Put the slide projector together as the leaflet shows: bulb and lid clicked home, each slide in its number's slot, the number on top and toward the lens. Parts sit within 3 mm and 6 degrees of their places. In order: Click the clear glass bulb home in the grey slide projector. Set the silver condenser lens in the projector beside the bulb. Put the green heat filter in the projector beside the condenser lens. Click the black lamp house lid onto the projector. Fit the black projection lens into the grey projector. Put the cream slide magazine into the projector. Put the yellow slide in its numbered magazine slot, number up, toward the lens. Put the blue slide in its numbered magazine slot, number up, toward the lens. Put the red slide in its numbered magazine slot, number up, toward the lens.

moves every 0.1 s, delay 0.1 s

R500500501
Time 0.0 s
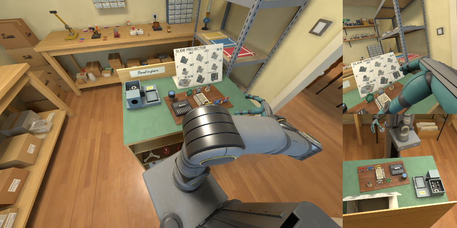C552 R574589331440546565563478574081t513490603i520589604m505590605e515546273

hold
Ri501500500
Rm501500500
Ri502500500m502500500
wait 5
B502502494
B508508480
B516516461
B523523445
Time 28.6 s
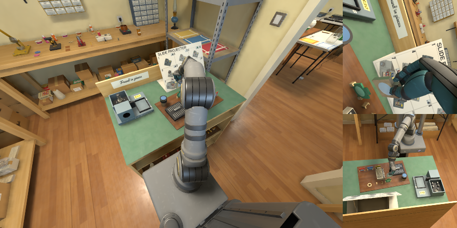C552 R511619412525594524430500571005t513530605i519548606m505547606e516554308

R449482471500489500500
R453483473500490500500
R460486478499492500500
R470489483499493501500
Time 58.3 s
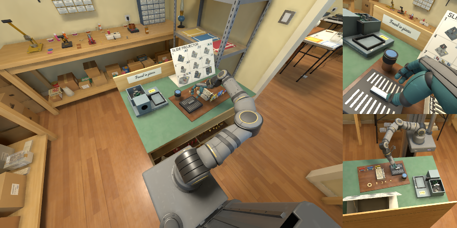C552 R540636396467591476442500581032t513517605i520562605m505561605e571592309

R494516495500499500500
R492520493
R492520494
R492518495
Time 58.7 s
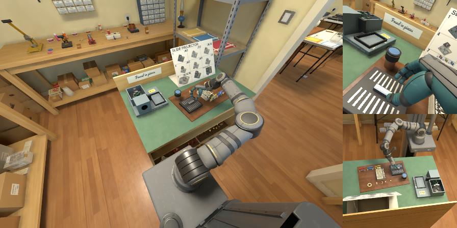C552 R538640394467591476441500581032t513517605i520562605m505561605e572593308

R494516495
R494515496
R494514496
R496510498
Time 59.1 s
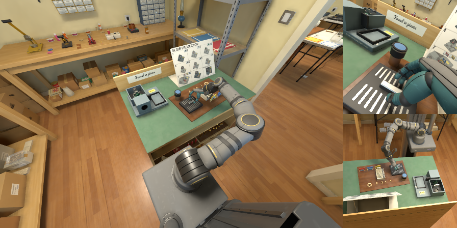C552 R536646392467591476441500581032t513517605i520562605m505561605e573595307

hold
hold
Rt500504500i500497500m500497500
Rt500507500i500495500m500495500
hold
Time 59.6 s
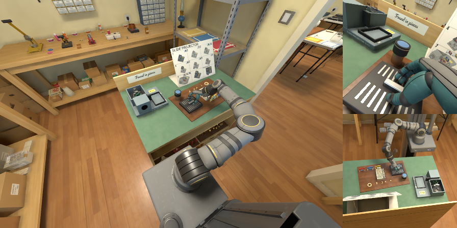C552 R535648392467591476441500581032t513517605i520561605m505561605e573595306

Rt500506500i500495500m500495500
Rt500505500i500495500m500495500
Rt500505500i500495500m500495500
Rt500505500i500495500m500495500
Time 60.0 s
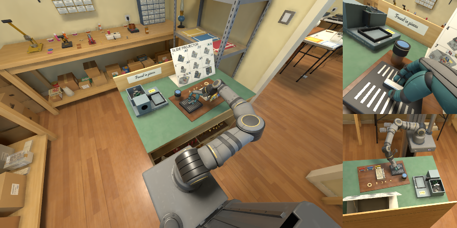C552 R535648392467591476441500581018t513525605i520555605m505556605e573595306

Rt500505500i500495500m500494500
Rt500501500i500494500m500494500
R499501500i500499499m500494499
Rt500507498i500497499m500498499
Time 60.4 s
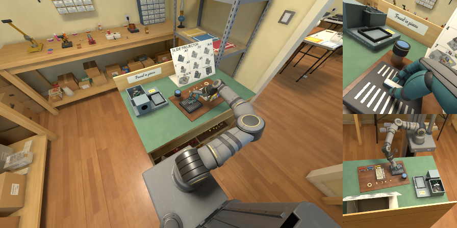C552 R535648392467591476441500581011t513527605i520551606m506552606e573595306

Rt501515496i499495498m499496498
Rt502520493i499491497m499494497
Rm499493497
R499500500
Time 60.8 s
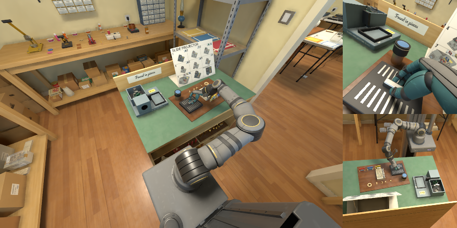C552 R535648392467591476441500581009t513529605i521551606m505551605e573595306

R499495500i498491497
R499489500e500498499
R499480501t501513496i498493498m500495498
R500476501
R500474501t501514495i499492497m500494497
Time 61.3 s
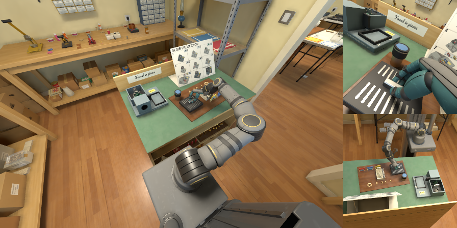C552 R535644392467591476441500581009t513529605i520551606m505551606e573594306

R499477500t502515494i499491497
R499484500t502517494m499493497
R499491500t502518494i498491497m499492497
hold
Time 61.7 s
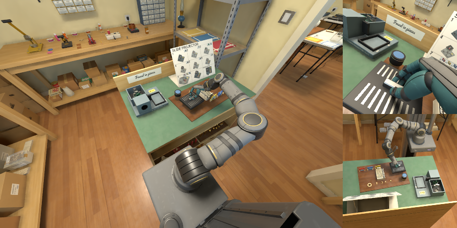C552 R535637392467591476441500581009t513529605i520550606m505551605e572591306

Rt502518493
hold
hold
hold
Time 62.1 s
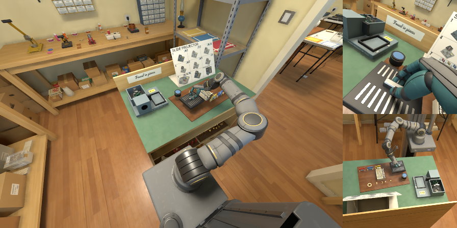C552 R535637392467591476441500581009t513529605i520551606m505551606e572591305

R499500500
R498500500
hold
R499500500
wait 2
R497488501500503500500
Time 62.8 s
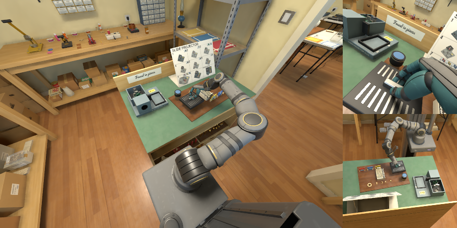C552 R535637392467591476441500581009t513529605i520551606m505551606e572591305

R493474501500507500500
R485459502500513500500
R478451502500519500500e491465483
R472448502500522500500
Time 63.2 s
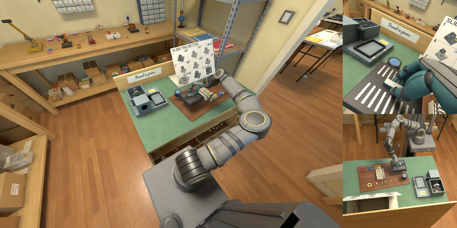C552 R532629392465591479449500586009t513529605i520551606m505551606e571586304

R469448503500524500500
R465454504500524501500
R461462504500524501500
R455472505501524501500
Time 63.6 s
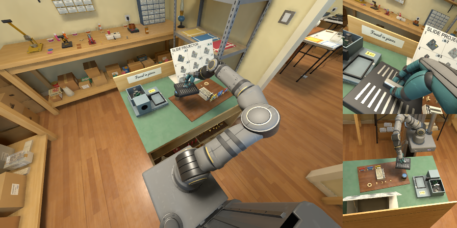C552 R521612394461591490475500597009t513529605i520551606m505551606e565572298

R450481506501525500500
R444490507501525500500
R440496507500524500500
R438499507500524500500
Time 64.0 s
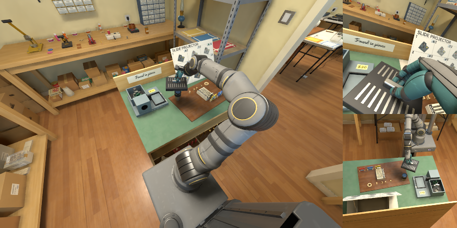C552 R505606396460591502504499600009t513529605i520551606m505551606e549557294

R438500507500524500500
R438498507501524500500
R438497507501524500500t503517494i499490496m500492496
R438497508501525500500e471508528
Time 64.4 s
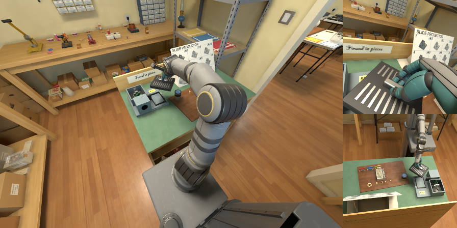C552 R484606399462591513531500595009t513530605i520551606m505551606e527549295

R438498509501525499500
R438500509501525499500
R438500509501525500500
R439504508501525500500
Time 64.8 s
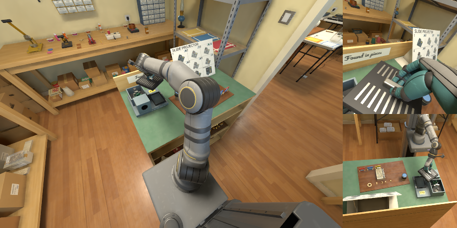C552 R463605402467592524557499582009t513529605i521550605m506551605e517553306

R441509508500525500500
R446520507500524499500
R453528506500523499500
R465533503501518499500
